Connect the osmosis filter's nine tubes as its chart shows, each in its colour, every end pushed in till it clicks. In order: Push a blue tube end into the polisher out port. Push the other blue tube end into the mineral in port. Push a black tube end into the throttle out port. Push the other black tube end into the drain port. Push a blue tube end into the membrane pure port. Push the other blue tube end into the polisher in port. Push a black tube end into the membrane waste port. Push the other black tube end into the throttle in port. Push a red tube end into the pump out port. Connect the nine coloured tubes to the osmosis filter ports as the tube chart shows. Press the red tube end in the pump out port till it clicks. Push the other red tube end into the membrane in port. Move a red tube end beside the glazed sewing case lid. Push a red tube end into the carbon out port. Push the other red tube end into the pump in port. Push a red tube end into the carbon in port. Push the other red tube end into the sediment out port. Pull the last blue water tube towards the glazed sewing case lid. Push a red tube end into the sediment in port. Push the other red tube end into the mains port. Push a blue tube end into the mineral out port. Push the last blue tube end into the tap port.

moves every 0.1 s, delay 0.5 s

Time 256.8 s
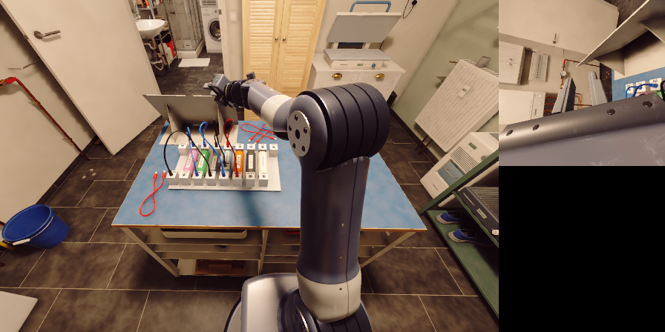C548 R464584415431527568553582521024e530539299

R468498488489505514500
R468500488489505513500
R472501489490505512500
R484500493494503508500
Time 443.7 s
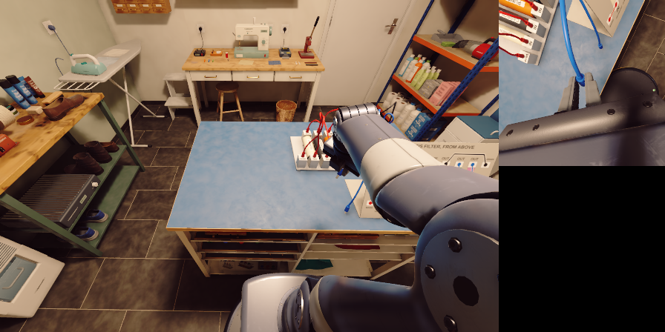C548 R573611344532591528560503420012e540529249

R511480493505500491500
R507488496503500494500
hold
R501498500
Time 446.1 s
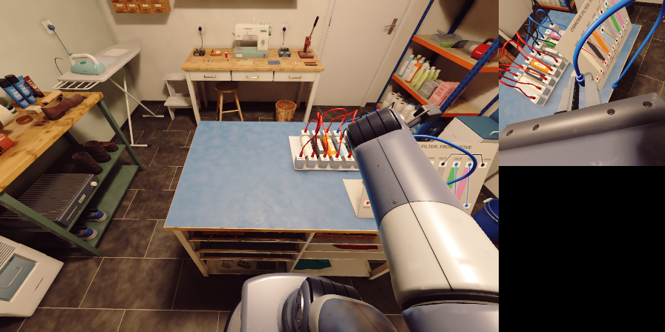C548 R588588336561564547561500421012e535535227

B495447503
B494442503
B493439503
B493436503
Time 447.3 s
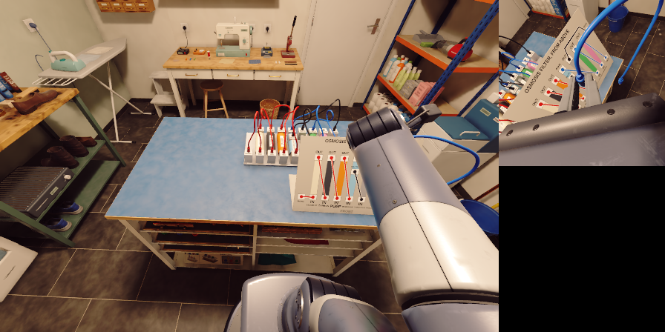C548 R588588336561564547561500421012e535535227

B493430504
B493432504
B493435503
B493439503
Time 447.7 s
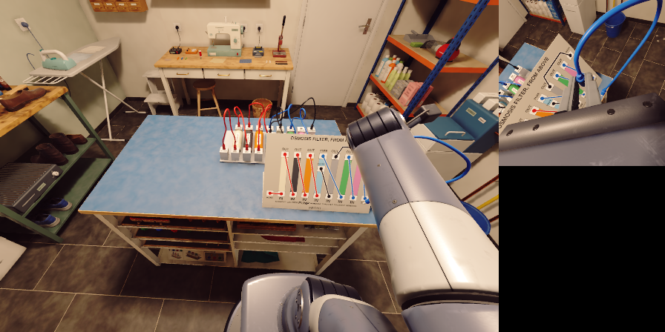C548 R588588336561564547561500421012e535535227

B494441503
B494445503
B495449503
B495455503
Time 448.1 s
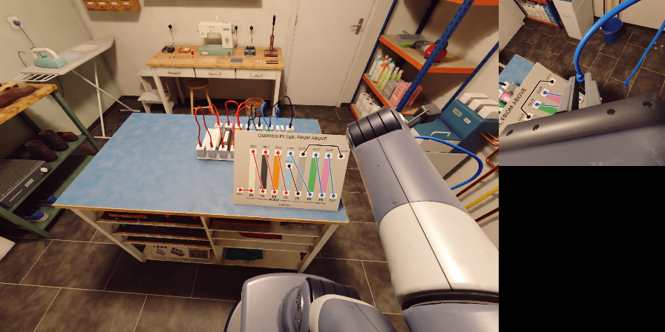C548 R588588336561564547561500421012e535535227

B496461502
B496465502
B497471502
B498477501
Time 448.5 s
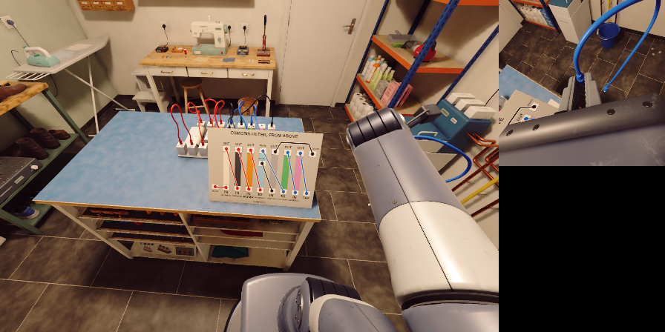C548 R588588336561564547561500421012e535535227

B498483501
B499489501
B499494501
B500496504
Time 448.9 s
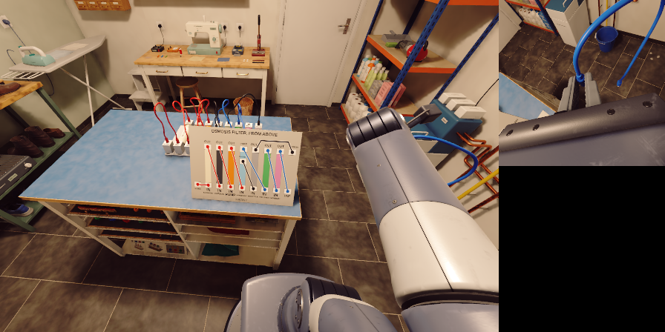C548 R588588336561564547561500421012e535535227

B500491513
B501483524
B501476535
B501469546
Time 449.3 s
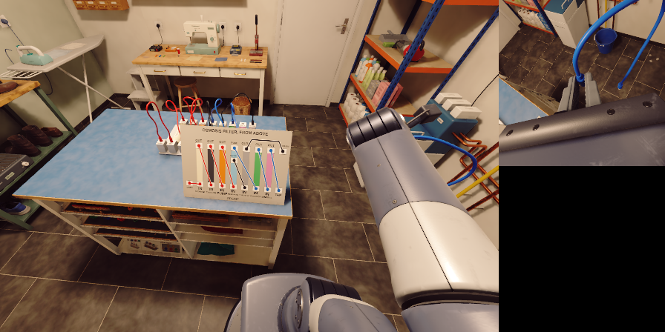C548 R588588336561564547561500421012e535535227

B501463554
B502458562
B503453569
B504450573
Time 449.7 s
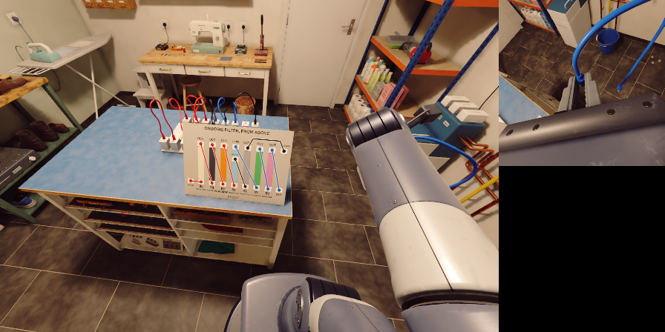C548 R588587336561564547561500421012e536535227

B504448576
B504448577
B504447578
B503448576
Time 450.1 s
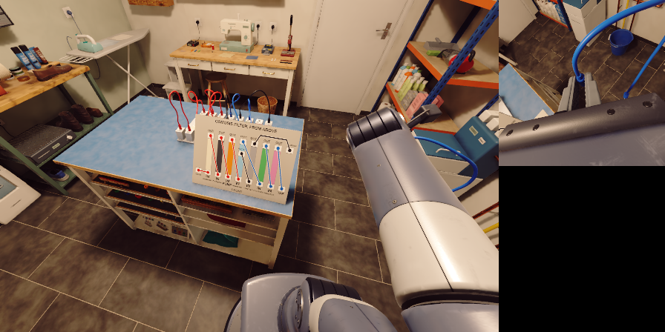C548 R588587336561564547561500421012e535535227

B503450573
B503455567
B503459561
B502464553
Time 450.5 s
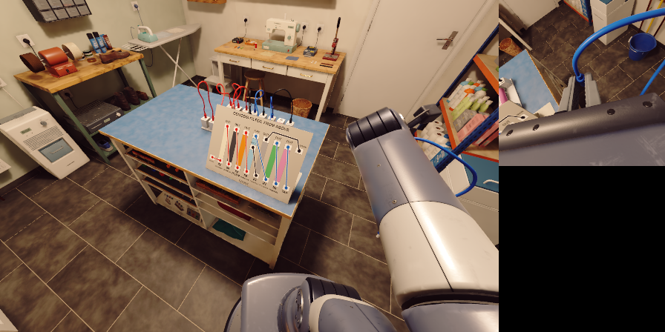C548 R588588336561564547561500421012e535535227

B501470544
B500477534
B500485523
B500492511
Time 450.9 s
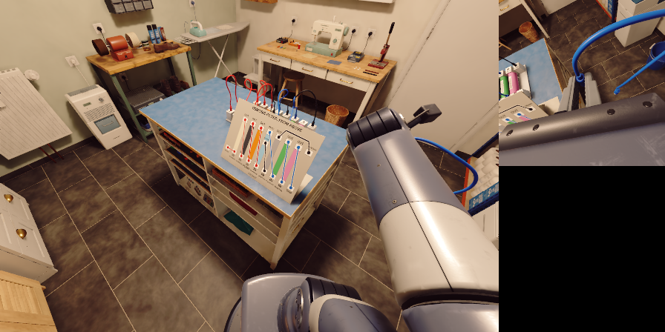C548 R588588336561564547561500421012e535535227

hold
B500499501
B500499503
B500497505
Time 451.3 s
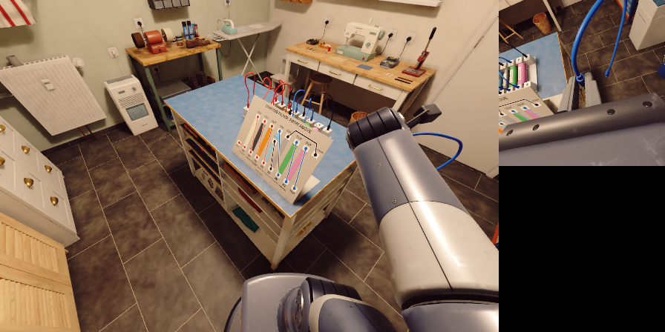C548 R588588336561564547561500421012e535535227

B500496506
B500495507
B500494508
B500493510
